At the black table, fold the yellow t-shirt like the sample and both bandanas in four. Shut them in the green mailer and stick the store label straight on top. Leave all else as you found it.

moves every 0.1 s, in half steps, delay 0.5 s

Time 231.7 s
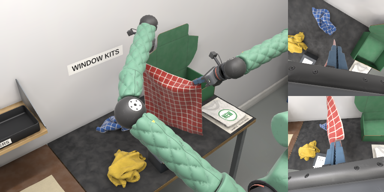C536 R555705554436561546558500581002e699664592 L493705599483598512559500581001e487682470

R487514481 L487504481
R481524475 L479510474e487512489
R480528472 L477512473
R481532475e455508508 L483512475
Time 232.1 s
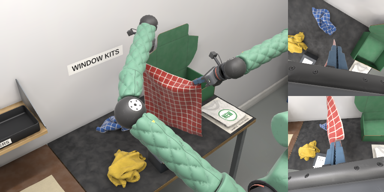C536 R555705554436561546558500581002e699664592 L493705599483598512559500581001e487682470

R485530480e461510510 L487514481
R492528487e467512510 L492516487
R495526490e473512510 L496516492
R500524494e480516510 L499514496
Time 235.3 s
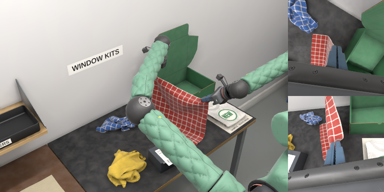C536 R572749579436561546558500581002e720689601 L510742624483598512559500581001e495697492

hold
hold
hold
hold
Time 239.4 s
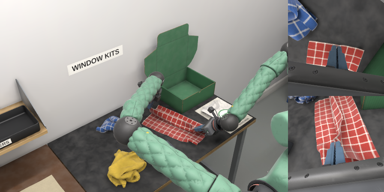C536 R565792570436561546558500581002e688697611 L503791615483598512559500581001e482718486

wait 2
R497498495502500501500 L498500493
R496500492503500503500 L496504488
R494502487503500505500 L493508483
R492504485504500506500 L490512478
R492504485504500506500 L489512475
R492504485504500508500 L489512477
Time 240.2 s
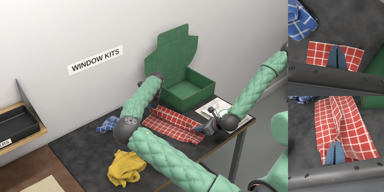C536 R565792570436561546558500581002e687697611 L502791615483598512559500581001e482718485

R492504485506500508500 L489510477
R492506485506500506500 L489510477
R492506487506500506500 L487510475
R492506485506500508500 L485510474
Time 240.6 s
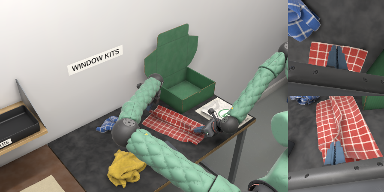C536 R563793568434558548558500581002e683700612 L501793611483598512559500581001e479720482

R492508485507500511500e461518502 L487510477e494512492
R492508485507500511500e454504498 L487510477e496510492
R494506487506500508500e460500495 L487506481
R496504488504500506500e470500496 L490502484
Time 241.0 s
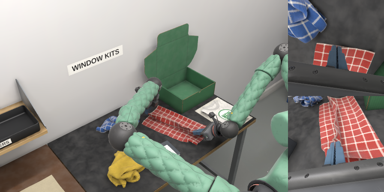C536 R562795565431553550559500581002e678703613 L498796607483598512559500581001e477721478

hold
L499498496
hold
hold
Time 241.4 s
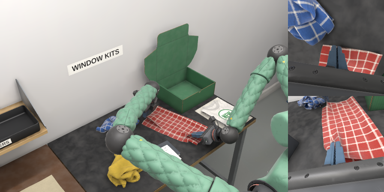C536 R560797563428546552559500581002e670704612 L495799603483598512559500581001e474721474

hold
R497498495499500497500 L499498496
R494500492496500492500 L496500492
R490502486493500489500e493500502 L494500487
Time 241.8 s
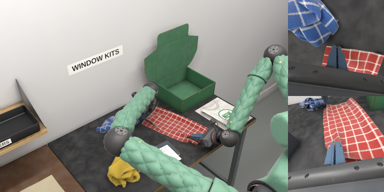C536 R560797562427544553559500581002e668704612 L494799602483598512559500581001e474721474

R489504484490500486500e495508503 L492502485
R492502487492500487500e497508503 L494502487
R495500490493498489500e500504500 L494500492
L497498495
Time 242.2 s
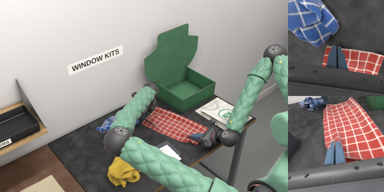C536 R559798561428546552559500581002e667703611 L494800601483598512559500581001e473721473

R499498496
hold
hold
R501498498
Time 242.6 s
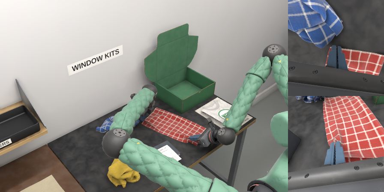C536 R557798559433555549559500581002e666703612 L493800599483598512559500581001e472722471

hold
R501498498
R501500498
L503496499
R501498498
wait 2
R501498498500500500510 L499496497500500500510
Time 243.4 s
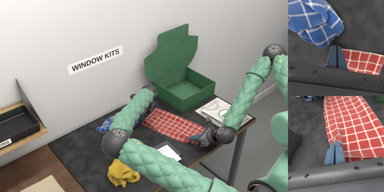C536 R557799559433556548558500581002e666703612 L493800599483598512559500581001e472722471

R501498498500500500506 L499496497500500500506
R501498498500500500515 L501496498500500500513
hold
hold
hold
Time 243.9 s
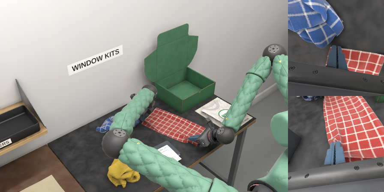C536 R557799559433556548558500581002e666703612 L493800599483598512558500581001e472722471

R501496498500500500512 L501498496500500500510
hold
hold
hold
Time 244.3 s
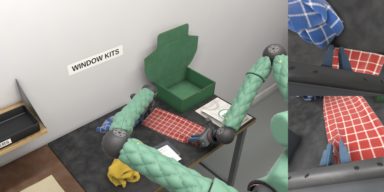C536 R557799559433556548558500581017e666703612 L493800599483598512559500581014e472722471

R499498497500500500511 L501496498500500500510
hold
hold
hold
R501494498499500497505 L501494498500500500504
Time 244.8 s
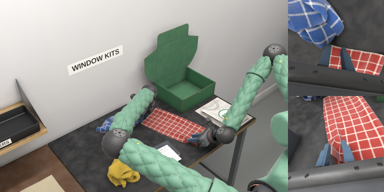C536 R557799559433556548558500581029e667703612 L493800599483598512559500581024e472722471

R501490498495500490500 L501490498
R499480497492502487504 L499482497502500501505
R499470497490502486500e518462491 L499472497
R499460502489500484505e526456485 L499464496500500500504
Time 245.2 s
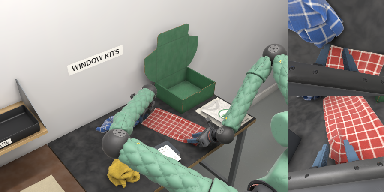C536 R557799559433556548558500581045e666703612 L493800599483598512559500581038e472722471

R501452504489500484500e531448483 L499458496
R501450504490500486500e527452482 L499460496500500500503
R499460502491500489500 L499468496
R497474501494500492500 L499478497
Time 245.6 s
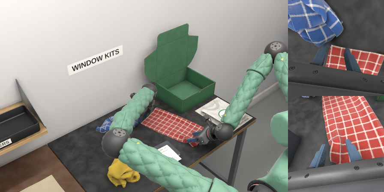C536 R557796559438564546559500581049e668696609 L492798599483598513558500581043e472720471

R498486499
R501496498500500500503
hold
hold
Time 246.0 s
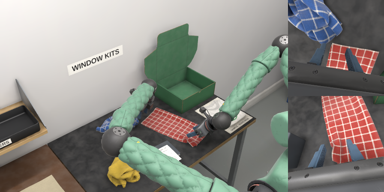C536 R557787560445573540559500581054e674685605 L492790598483598512559500581050e472717470

hold
hold
hold
hold
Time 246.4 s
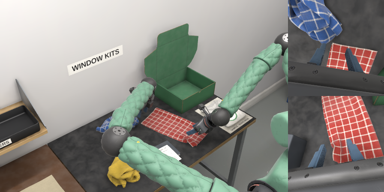C536 R557786560446574539559500581057e675684604 L492789599483598512559500581050e472717469

hold
R501496498
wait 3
R504496508497508497500 L507492492501492498503
R506492519493516496505 L513486485499484496506
R508490532489524494500 L522480478499476496500
R510490541486530491508e506502500 L528480473498468493507e504492506
R510490546484534491500e504502501 L533480471498464493500
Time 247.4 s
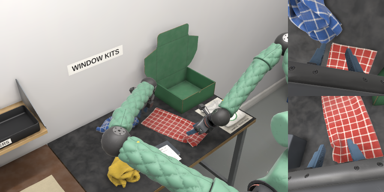C536 R557785560446574539559500581057e675683604 L492789599483598512559500581050e472717469

R509490543484536491504e497502501 L530484472498462493505
R507492542486536491500e493504502 L532486473499462491500
R505494542487534489503e487506500 L530488474499464491504
R504496539484536491500e487508502 L532490475499464491500
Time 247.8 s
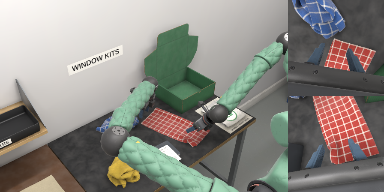C536 R558784567455579542571503570065e677682604 L496786595484598509544499590061e472714468

R503494537484536491504e484510503 L531492477498462493505
R499496535484534491500e479512506 L531494477498462493500
R496496532484534491504e473512504 L530494478498464493504
R494496530486534491500e469514504 L530496480499464491500
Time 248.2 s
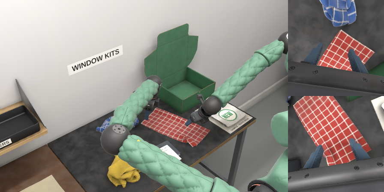C536 R560783576471586542586504550072e678681603 L502784590488599505519498598070e472712467

R491496527486534491500e470518507 L530498480499464491500
R487498527483534494500e475524511 L532498481501466492500
R485502527481534500503e481530513 L532500481502466494504
R484508528482534504500e485534514 L535504484504466495500
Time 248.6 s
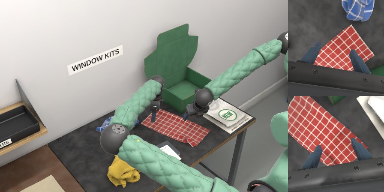C536 R560783584487592536597503526080e676681603 L509783585492600501492499600079e472710466

R484510530484534505500e486538516 L539510485504468495500
R482516530482534504500 L540516486504468495500
R480520529482534504504 L540520486502468494504
R480524527481534506500 L537524489502468494500
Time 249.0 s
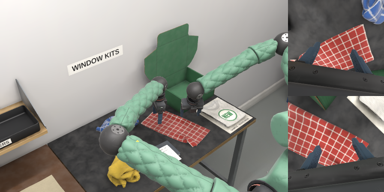C536 R557783590499597526600501501083e673684605 L515783582498600500467499594083e471710464

R482524523481534506500 L535526490504468495500
R485526520482534504500 L531528489504468495500
R486528516482534504503 L527528490504468495503e499518508
R490528511484532505500 L516528495504470495500e499518508
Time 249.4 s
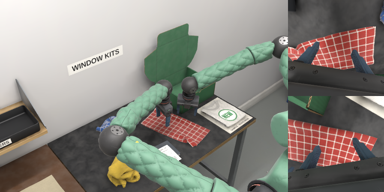C536 R553788598500599512596503473087e672691607 L524788579501600502443499582087e471711464

R496528505485528506500 L509528497504472495500e499518508
R497528501491516503500 L505530497e497524508
R501532498 L501530496501494498500
R501528498500502500500e478516503 L501528496
